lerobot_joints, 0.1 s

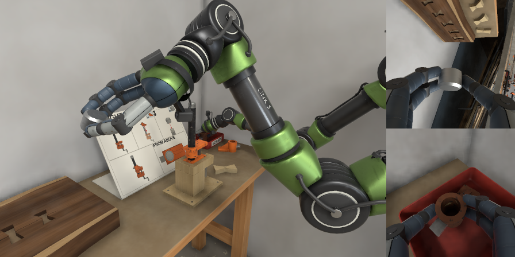R joints 38 34 67 26 -45 87, 677 -711 50, 33 -70 -63, -90 -44 1, 36, tips 0 -27 144, 12 26 146, -12 27 146. L joints -11 55 92 -58 -107 -66, 786 223 415, 85 21 -49, -36 90 -24, 26, tips 0 22 145, 12 -22 146, -12 -20 146. Torso joints 495. Base. Camera 611 558 528, 9 -94 -33, -100 -10 1
{"right_j1.pos": 38.4, "right_j2.pos": 33.7, "right_j3.pos": 67.4, "right_j4.pos": 26.3, "right_j5.pos": -45.4, "right_j6.pos": 87.1, "right_grip.pos": 28, "right_thumb_x.pos": 0.0, "right_thumb_y.pos": -26.5, "right_thumb_z.pos": 144.2, "right_index_x.pos": 11.5, "right_index_y.pos": 25.8, "right_index_z.pos": 146.3, "right_middle_x.pos": -11.5, "right_middle_y.pos": 27.0, "right_middle_z.pos": 146.2, "left_j1.pos": -11.1, "left_j2.pos": 55.4, "left_j3.pos": 91.9, "left_j4.pos": -57.6, "left_j5.pos": -107.5, "left_j6.pos": -65.9, "left_grip.pos": 20, "left_thumb_x.pos": 0.0, "left_thumb_y.pos": 22.1, "left_thumb_z.pos": 144.7, "left_index_x.pos": 11.5, "left_index_y.pos": -21.7, "left_index_z.pos": 145.6, "left_middle_x.pos": -11.5, "left_middle_y.pos": -19.9, "left_middle_z.pos": 145.9, "t1.pos": 495.1, "forward.pos": 0.0, "left.pos": 0.0, "turn_left.pos": 0.0}

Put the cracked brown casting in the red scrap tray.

{"right_j1.pos": 38.5, "right_j2.pos": 33.6, "right_j3.pos": 66.9, "right_j4.pos": 26.6, "right_j5.pos": -44.8, "right_j6.pos": 86.6, "right_grip.pos": 16, "right_thumb_x.pos": 0.0, "right_thumb_y.pos": -2.4, "right_thumb_z.pos": 135.2, "right_index_x.pos": 11.5, "right_index_y.pos": 5.8, "right_index_z.pos": 140.0, "right_middle_x.pos": -11.5, "right_middle_y.pos": 6.0, "right_middle_z.pos": 140.0, "left_j1.pos": -11.1, "left_j2.pos": 55.4, "left_j3.pos": 91.9, "left_j4.pos": -57.6, "left_j5.pos": -107.5, "left_j6.pos": -65.9, "left_grip.pos": 9, "left_thumb_x.pos": 0.0, "left_thumb_y.pos": -0.8, "left_thumb_z.pos": 136.2, "left_index_x.pos": 11.5, "left_index_y.pos": -0.5, "left_index_z.pos": 137.1, "left_middle_x.pos": -11.5, "left_middle_y.pos": 0.3, "left_middle_z.pos": 138.0, "t1.pos": 495.3, "forward.pos": 0.0, "left.pos": 0.1, "turn_left.pos": 0.0}
